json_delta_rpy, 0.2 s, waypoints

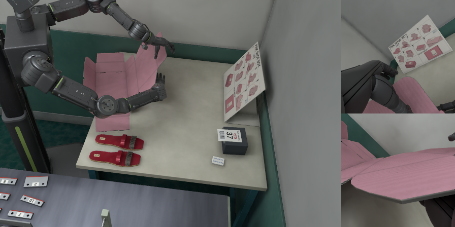R 619 -57 888, 10 41 -91, 22 88 42, 24, tips 47 87 63, 22 120 81, 4 126 89, -15 122 82, -34 103 71. L 673 -18 1080, 25 0 -97, -97 0 -25, 81, tips 12 10 103, 17 -88 105, 3 -90 105, -11 -90 102, -24 -88 86. Base. Camera 248 -1333 2045, 24 66 -71, 95 -29 6

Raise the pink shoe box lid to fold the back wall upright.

{"right": {"position": {"x": -0.3, "y": 0.3, "z": 0.2}, "rotation": {"roll": -0.2, "pitch": -0.1, "yaw": 0.0}, "thumb": {"thumb_x": 0.4, "thumb_y": 0.0, "thumb_z": 0.0}, "index": {"index_x": 0.7, "index_y": 0.4, "index_z": -0.4}, "middle": {"middle_x": 0.0, "middle_y": 2.4, "middle_z": -3.4}, "ring": {"ring_x": 0.3, "ring_y": -0.2, "ring_z": 0.1}, "little": {"little_x": -0.2, "little_y": 0.1, "little_z": -0.3}}, "left": {"position": {"x": -6.4, "y": 0.2, "z": -23.9}, "rotation": {"roll": -0.1, "pitch": -0.2, "yaw": -0.2}, "thumb": {"thumb_x": 0.2, "thumb_y": -0.3, "thumb_z": 0.5}, "index": {"index_x": 0.0, "index_y": -1.4, "index_z": -0.7}, "middle": {"middle_x": 0.0, "middle_y": 0.2, "middle_z": 0.0}}, "base": {"forward": 0.1, "left": 0.0, "turn_left": 0.0}}
